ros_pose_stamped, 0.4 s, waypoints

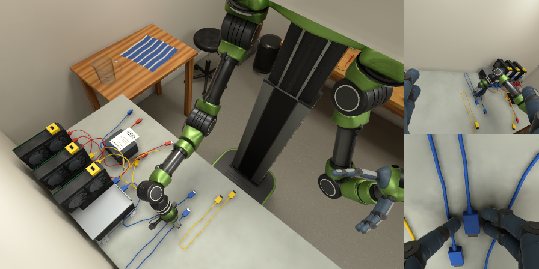R 633 -57 877, -8 0 -100, -1 -100 0, 28, tips 0 -23 146, 12 21 146, -12 22 147. L 367 352 1346, 81 -50 -29, -40 -85 34, 126, tips 0 75 145, 12 -74 147, -12 -74 147. Base. Camera 805 162 1934, -46 -31 -83, -65 76 7
right_pose: {position: {x: 0.6333, y: -0.0566, z: 0.8774}, orientation: {x: -0.999, y: 0.006, z: 0.039, w: 0.002}}
right_gripper: {position: 0.0275}
right_thumb: {thumb_x: 0.0000, thumb_y: -0.0230, thumb_z: 0.1457}
right_index: {index_x: 0.0115, index_y: 0.0213, index_z: 0.1461}
right_middle: {middle_x: -0.0115, middle_y: 0.0220, middle_z: 0.1468}
left_pose: {position: {x: 0.3674, y: 0.3520, z: 1.3457}, orientation: {x: 0.801, y: -0.076, z: 0.532, w: 0.263}}
left_gripper: {position: 0.1261}
left_thumb: {thumb_x: 0.0000, thumb_y: 0.0752, thumb_z: 0.1454}
left_index: {index_x: 0.0115, index_y: -0.0741, index_z: 0.1465}
left_middle: {middle_x: -0.0115, middle_y: -0.0741, middle_z: 0.1465}
base: {forward: 0.0000, left: 0.0000, turn_left: 0.000}

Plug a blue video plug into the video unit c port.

right_pose: {position: {x: 0.6329, y: -0.0563, z: 0.8742}, orientation: {x: -0.999, y: 0.006, z: 0.039, w: 0.002}}
right_gripper: {position: 0.0180}
right_thumb: {thumb_x: 0.0000, thumb_y: -0.0179, thumb_z: 0.1457}
right_index: {index_x: 0.0115, index_y: 0.0178, index_z: 0.1470}
right_middle: {middle_x: -0.0115, middle_y: 0.0170, middle_z: 0.1468}
left_pose: {position: {x: 0.3678, y: 0.3517, z: 1.3456}, orientation: {x: 0.801, y: -0.076, z: 0.532, w: 0.263}}
base: {forward: 0.0000, left: -0.0005, turn_left: 0.000}
